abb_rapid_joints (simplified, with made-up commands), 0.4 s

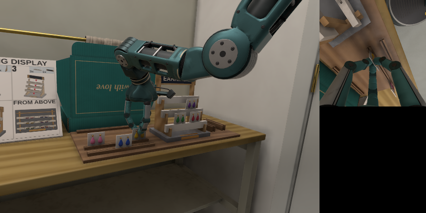R joints -31 24 74 -41 -91 -97, 506 168 57, 6 0 -100, -58 81 -3, 3, tips 0 -9 153, 10 6 153, -8 5 153. Torso joints 748. Base. Camera -99 390 254, 89 -42 -19, -42 -90 6
MoveAbsJ [-31.1,23.9,73.9,-41.3,-90.8,-96.9], v10, fine, tool0;
g_MoveTo 3.3;
Set_thumb [0.0,-9.4,152.9];
Set_index [9.8,5.7,153.4];
Set_middle [-8.0,4.6,153.1];
Set_torso [747.9];
Set_base [0.0,0.0,0.0];

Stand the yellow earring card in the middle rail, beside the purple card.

MoveAbsJ [-31.1,24.0,75.3,-41.3,-91.9,-97.8], v20, fine, tool0;
g_MoveTo 0.0;
Set_thumb [0.0,-3.7,150.3];
Set_index [1.6,1.6,148.9];
Set_middle [-3.4,1.9,149.5];
